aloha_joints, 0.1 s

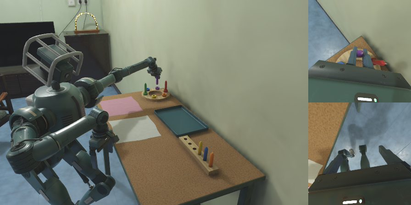R joints 104 44 -87 115 -76 97 -108, 388 -152 928, 0 0 -100, 0 -100 0, 110. L joints 112 95 -91 45 52 -71 35, 216 912 934, 4 62 -79, 100 -6 0, 17. Torso joints 263. Base. Camera 920 -861 1613, -34 83 -43, 92 39 1
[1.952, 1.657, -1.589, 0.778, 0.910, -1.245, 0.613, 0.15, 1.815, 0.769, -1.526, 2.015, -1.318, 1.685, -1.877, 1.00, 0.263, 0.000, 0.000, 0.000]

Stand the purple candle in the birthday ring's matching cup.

[1.922, 1.634, -1.632, 0.712, 0.969, -1.179, 0.605, 0.11, 1.815, 0.770, -1.526, 2.015, -1.318, 1.685, -1.877, 1.00, 0.263, 0.000, 0.000, 0.000]
